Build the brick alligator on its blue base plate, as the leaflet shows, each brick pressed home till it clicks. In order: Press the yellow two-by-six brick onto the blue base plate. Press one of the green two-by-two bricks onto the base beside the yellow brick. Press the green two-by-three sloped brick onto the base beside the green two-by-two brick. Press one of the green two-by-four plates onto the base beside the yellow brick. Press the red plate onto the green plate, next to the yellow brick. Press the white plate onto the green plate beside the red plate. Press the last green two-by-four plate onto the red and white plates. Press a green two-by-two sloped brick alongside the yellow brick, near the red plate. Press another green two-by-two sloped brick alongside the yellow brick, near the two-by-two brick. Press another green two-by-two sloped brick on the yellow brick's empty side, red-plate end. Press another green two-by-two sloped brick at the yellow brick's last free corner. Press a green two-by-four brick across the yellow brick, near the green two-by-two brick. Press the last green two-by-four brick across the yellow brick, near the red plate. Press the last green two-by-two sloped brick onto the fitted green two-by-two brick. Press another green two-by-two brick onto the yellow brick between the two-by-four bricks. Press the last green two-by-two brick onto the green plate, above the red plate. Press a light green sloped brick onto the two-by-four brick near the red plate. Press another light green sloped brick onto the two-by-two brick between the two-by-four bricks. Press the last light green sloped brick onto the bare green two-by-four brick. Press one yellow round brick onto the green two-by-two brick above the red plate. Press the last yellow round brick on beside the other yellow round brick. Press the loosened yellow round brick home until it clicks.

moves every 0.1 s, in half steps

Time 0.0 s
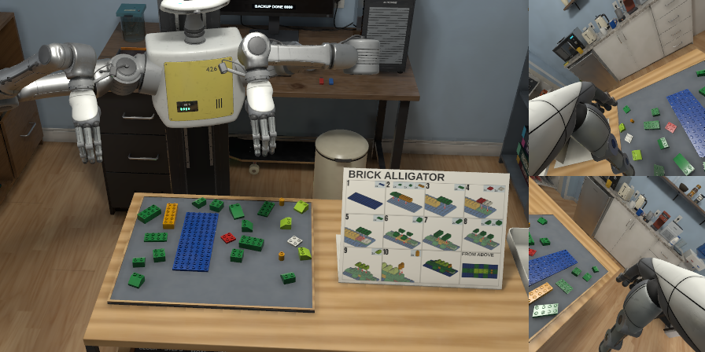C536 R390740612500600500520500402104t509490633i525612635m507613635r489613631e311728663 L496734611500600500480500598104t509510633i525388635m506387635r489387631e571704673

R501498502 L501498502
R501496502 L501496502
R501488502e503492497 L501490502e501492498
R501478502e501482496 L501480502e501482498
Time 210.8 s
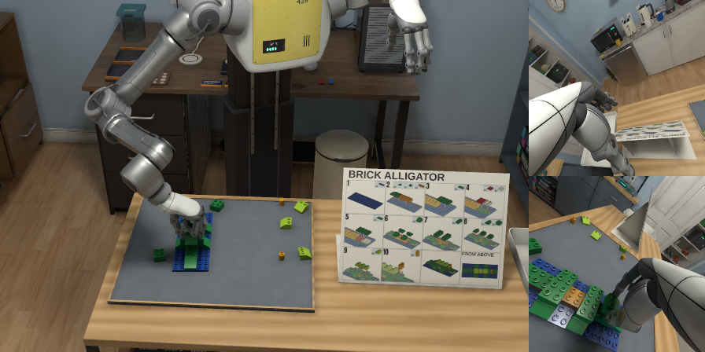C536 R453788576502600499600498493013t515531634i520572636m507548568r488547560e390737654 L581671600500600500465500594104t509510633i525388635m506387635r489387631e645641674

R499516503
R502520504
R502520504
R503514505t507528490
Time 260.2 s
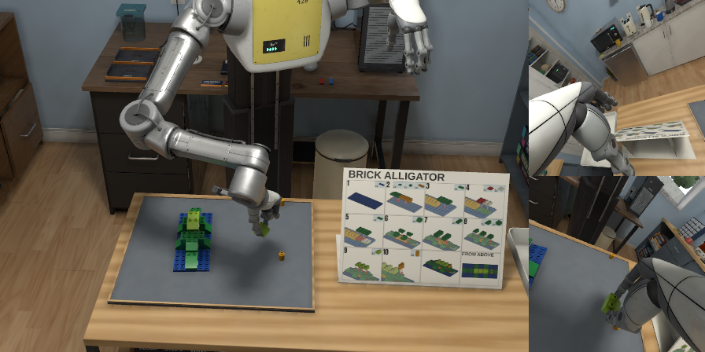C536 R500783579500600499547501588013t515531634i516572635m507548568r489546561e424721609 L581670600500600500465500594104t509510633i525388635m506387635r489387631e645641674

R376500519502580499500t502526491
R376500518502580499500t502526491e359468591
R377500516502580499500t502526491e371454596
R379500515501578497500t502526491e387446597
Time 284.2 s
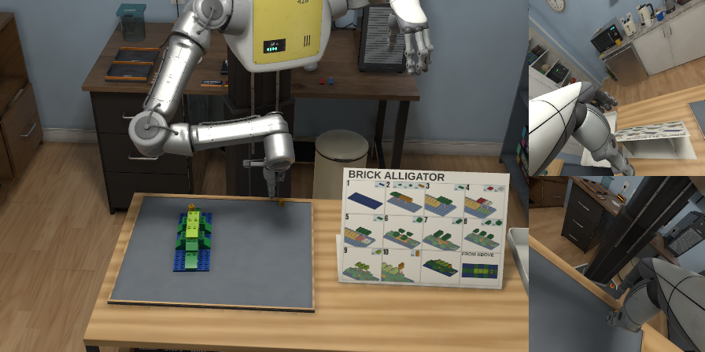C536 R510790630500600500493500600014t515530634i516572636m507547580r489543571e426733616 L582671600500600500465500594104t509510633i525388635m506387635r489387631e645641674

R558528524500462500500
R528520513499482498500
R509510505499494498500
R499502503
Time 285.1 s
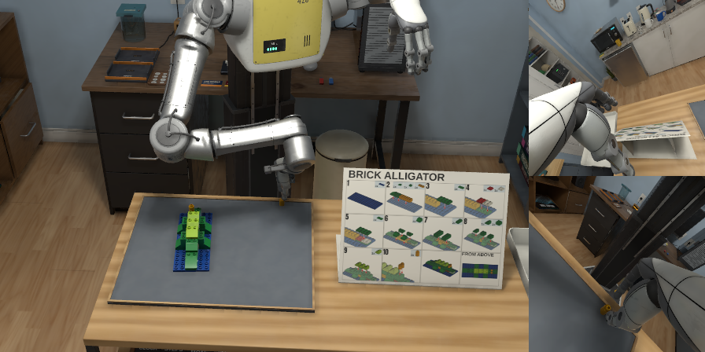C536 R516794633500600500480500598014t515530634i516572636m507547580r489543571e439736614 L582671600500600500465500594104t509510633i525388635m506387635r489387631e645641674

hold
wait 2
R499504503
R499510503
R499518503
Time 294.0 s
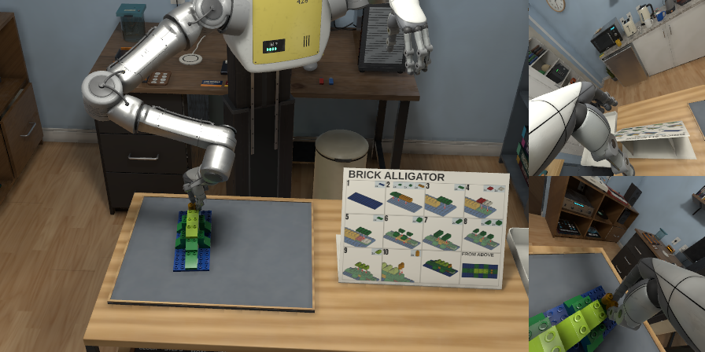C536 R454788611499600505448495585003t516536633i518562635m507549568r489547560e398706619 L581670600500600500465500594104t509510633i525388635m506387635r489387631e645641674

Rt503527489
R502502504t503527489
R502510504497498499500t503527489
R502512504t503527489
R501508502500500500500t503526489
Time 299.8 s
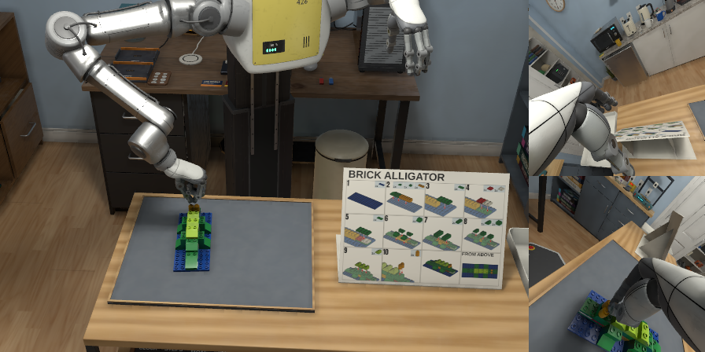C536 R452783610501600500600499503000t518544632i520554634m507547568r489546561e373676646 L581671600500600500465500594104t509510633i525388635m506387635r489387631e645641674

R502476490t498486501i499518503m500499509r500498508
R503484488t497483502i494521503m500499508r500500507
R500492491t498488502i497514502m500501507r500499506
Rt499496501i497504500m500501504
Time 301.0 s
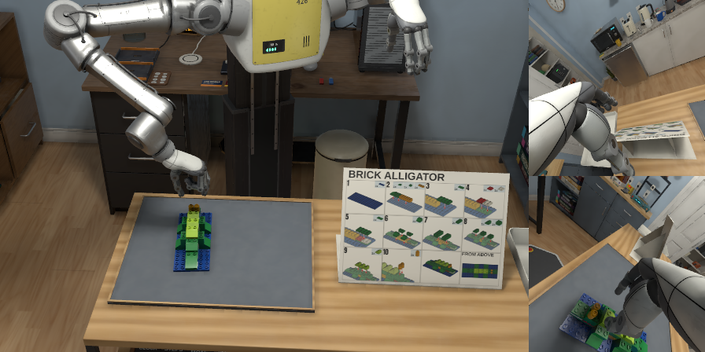C536 R452774607501600499600499503030t514520634i516584636m507547580r489543572e373669646 L581671600500600500465500594104t509510633i525388635m506387635r489387631e645641674

R505468458t498489500i500510500
R505466436t498490500i500509500
R507460421t498489500i500510500
R506458420t498490500i500510499
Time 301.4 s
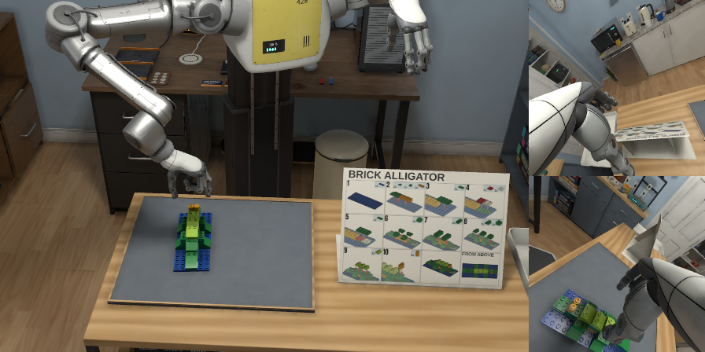C536 R453767594500600500600500503049t511506634i516597636m507547580r489543572e375670642 L581671600500600500465500594104t509510633i525388635m506387635r489387631e645641674

R506462429t498489500i500510499
R506472451t498489500i500510499
R502482472t498490499i500509498
R501492488i500505499
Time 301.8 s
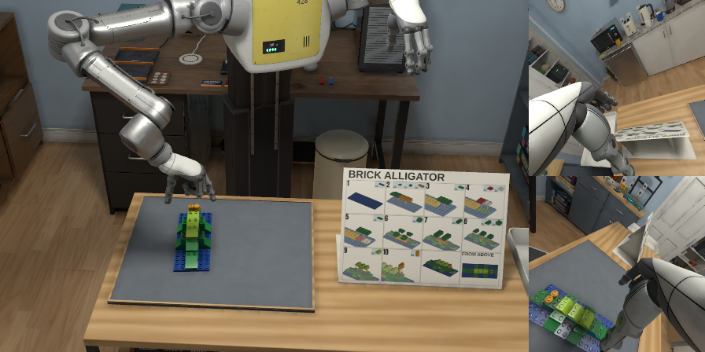C536 R454761582500600500600500503071t509492634i516610635m507547580r489543572e377674638 L581671600500600500465500594104t509510633i525388635m506387635r489387631e645641674

hold
hold
hold
hold
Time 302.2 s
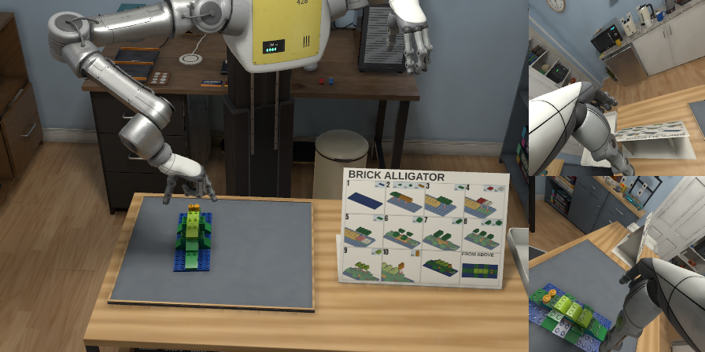C536 R454761581500600500600500503074t509489633i516613634m507547580r489543572e377674638 L581670600500600500465500594104t509510633i525388635m506387635r489387631e645641674

hold
hold
hold
hold
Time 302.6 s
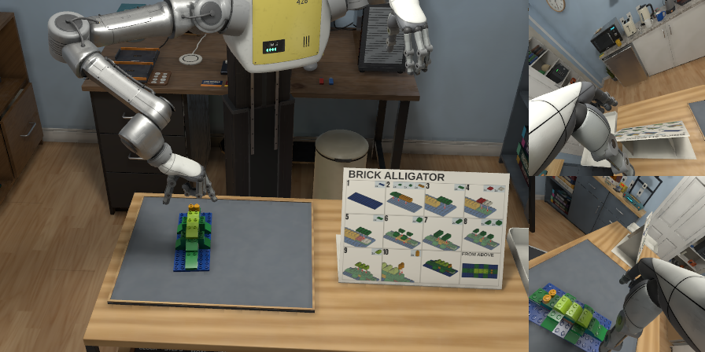C536 R454761582500600500600500503074t509489633i516613634m507547580r489543572e377674638 L581671600500600500465500594104t509510633i525388635m506387635r489387631e645641674

hold
hold
hold
hold
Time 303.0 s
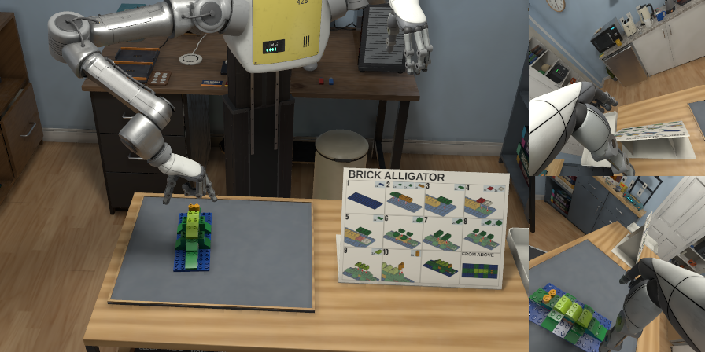C536 R454761582500600500600500503074t509489633i516613634m507547580r489543572e377674638 L581671600500600500465500594104t509510633i525388635m506387635r489387631e645641674

done
